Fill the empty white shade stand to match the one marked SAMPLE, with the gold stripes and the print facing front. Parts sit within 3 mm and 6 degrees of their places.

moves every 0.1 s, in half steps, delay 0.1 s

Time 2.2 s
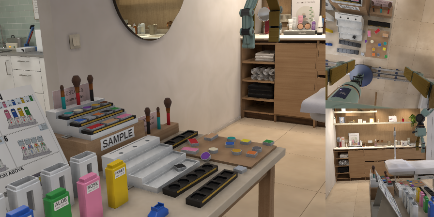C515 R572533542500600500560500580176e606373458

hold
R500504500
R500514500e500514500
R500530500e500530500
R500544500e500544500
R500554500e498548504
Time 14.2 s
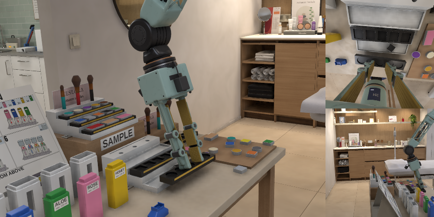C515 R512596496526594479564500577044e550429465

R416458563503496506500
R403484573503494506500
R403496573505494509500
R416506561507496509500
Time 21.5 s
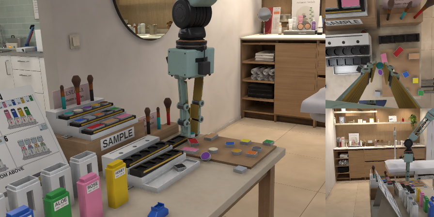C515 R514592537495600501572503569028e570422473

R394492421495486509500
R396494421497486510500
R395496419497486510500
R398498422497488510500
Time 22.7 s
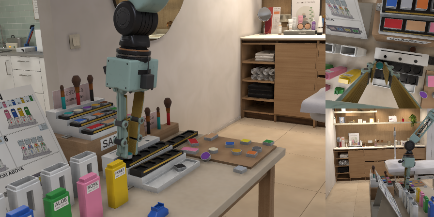C515 R472593504487599497558510581028e550425457

R500508500
R500514500498502498500
R500516500
R500510500
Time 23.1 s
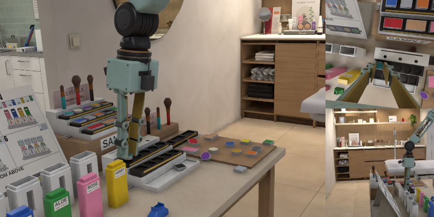C515 R472594504487599497559510580028e550426458

R502504500
R504502500
R502504502495498493500
R498506504490498485510
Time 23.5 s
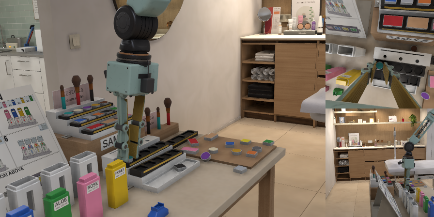C515 R472596504487599496559510580028e549427459

R496506504491500487508
R498502500497500494500
hold
hold
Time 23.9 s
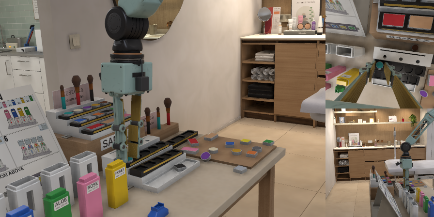C515 R472596504495600492560510580036e545430461

hold
R505482505
R515462510500500500506
R551452530502500500500
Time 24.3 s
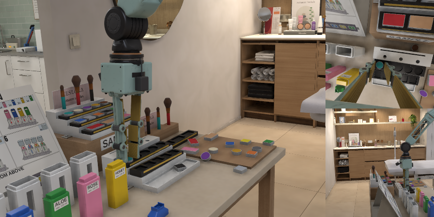C515 R472595504495600492559510580036e546430461

R586466552502500498500
R611484567502500496500
R615502570504500496500
R613516570505500495500
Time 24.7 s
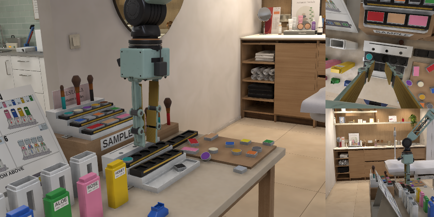C515 R487588514495600493559508580042e557424463

R615520568507500493500
R615526570507500493500
R613526568507500493500
R613530568507500493500
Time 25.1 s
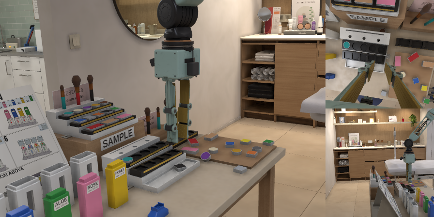C515 R510592528496600496559505580042e567422470

R607534563507500493500
R587534550
R558536537
R528526517
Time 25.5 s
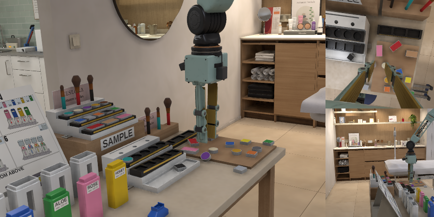C515 R531598541498600499560502580042e576423479

R511514505
hold
hold
hold
